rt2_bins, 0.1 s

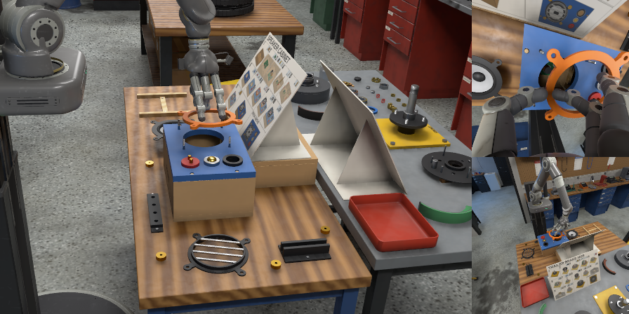R 487 156 1015, 4 -24 -97, 18 -95 25, 7, tips 0 -17 159, 30 95 177, 0 13 162, -30 95 177. Base. Camera 293 -1406 1694, 17 87 -47, 99 -17 5

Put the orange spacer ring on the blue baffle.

0 128 132 125 127 128 121 255 128 128 128 128 128 128 128 128 128 128 128 128 128 128 128
